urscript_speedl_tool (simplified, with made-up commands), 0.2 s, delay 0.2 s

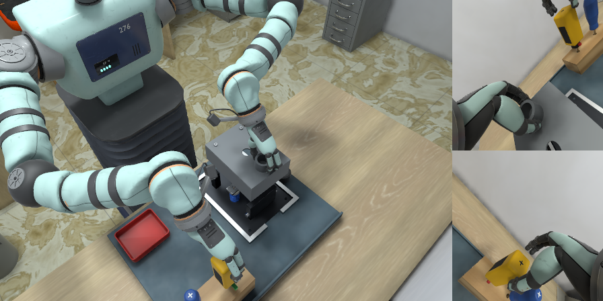R -38 626 227, 0 100 -2, 67 -1 -75, 61, tips 12 2 105, 18 76 105, 3 76 105. L 52 665 475, -2 100 2, -66 -2 75, 32, tips 12 -17 104, 17 -61 105, 3 -62 105. Base. Camera 877, -4 79 61, 100 5 0

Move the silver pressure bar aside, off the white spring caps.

right: speedl(in_tool([0.165, -0.135, 0.069, 0.00, 0.00, 0.00]), a=5)
right: rq_move(111)
right: set_thumb([0.000, -0.008, 0.001])
right: set_index([0.000, -0.019, 0.000])
right: set_middle([0.000, -0.020, 0.000])
left: speedl(in_tool([-0.194, 0.000, -0.003, 0.00, 0.00, 0.00]), a=5)
left: rq_move(201)
left: set_thumb([0.000, 0.000, 0.000])
left: set_index([0.000, 0.000, 0.000])
left: set_middle([0.000, 0.000, 0.000])
set_base([0.000, 0.000, 0.00])
